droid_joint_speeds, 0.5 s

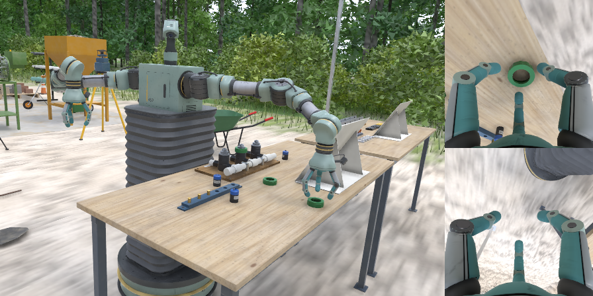R joints 81 44 -67 123 -138 137 127, 405 -195 184, 0 0 -100, 17 99 0, 70, tips 0 -43 146, 38 22 147, -38 22 147. L joints 77 107 -110 53 -89 80 4, 68 814 46, 0 0 -100, 7 100 0, 70, tips 0 43 146, 37 -21 146, -37 -21 146. Torso joints 347. Base. Camera 1237 1245 484, -78 -58 -24, -61 79 6

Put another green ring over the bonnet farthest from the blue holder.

[0.00, 0.00, 0.00, 0.00, 0.00, 0.00, 0.00, 0.51, 0.000, 0.000, 0.000, 0.000, 0.000, 0.000, 0.000, 0.000, 0.000, 0.00, 0.00, 0.00, 0.02, 0.00, -0.01, 0.03, 0.51, 0.000, 0.000, 0.000, 0.000, 0.000, 0.000, 0.000, 0.000, 0.000, 0.000, 0.000, 0.000, 0.000]
